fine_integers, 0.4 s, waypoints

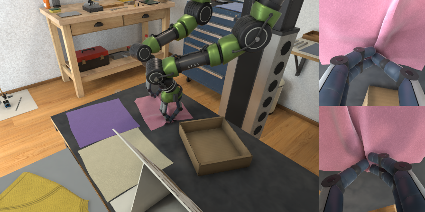R 352 -182 17, 3 0 -100, 98 -17 3, 0, tips 0 -14 146, 12 2 147, -12 2 147. L 387 15 17, 3 3 -100, -99 17 -3, 0, tips 0 8 145, 12 -3 146, -12 -4 147. Base. Camera 826 645 617, -43 -70 -58, -86 51 1
35163,-18219,1745,23903,20063,300,0,0,-1381,14566,1152,190,14697,-1151,164,14682,38672,1491,1712,-19975,23697,-22,0,0,841,14496,1152,-278,14624,-1151,-429,14660,0,0,0

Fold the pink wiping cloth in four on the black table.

35135,-18283,1381,23889,20044,324,25,0,-432,14183,1151,-590,14311,-1152,-610,14319,38691,1539,1357,-19965,23682,-23,28,0,19,14212,1152,204,14373,-1152,312,14412,-21,0,0
